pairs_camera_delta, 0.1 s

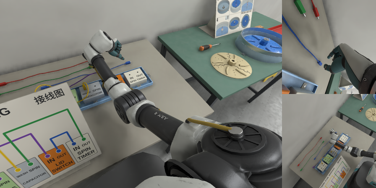R -116 -218 776, 55 31 78, -47 -66 59, 12, tips 15 27 125, 15 66 126, 6 43 74, -10 40 66, -21 39 59. Base. Camera 557, 3 -60 -80

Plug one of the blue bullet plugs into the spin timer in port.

position x=+14 y=+7 z=+20 rotation rx=-0.1 ry=+0.0 rz=+0.0 grip=-1 thumb thumb_x=-1 thumb_y=+0 thumb_z=+0 index index_x=+0 index_y=+0 index_z=+0 middle middle_x=+0 middle_y=+0 middle_z=+0 ring ring_x=+0 ring_y=+0 ring_z=+0 little little_x=+0 little_y=+0 little_z=+0 | base forward=+0 left=+0 turn_left=+0.0
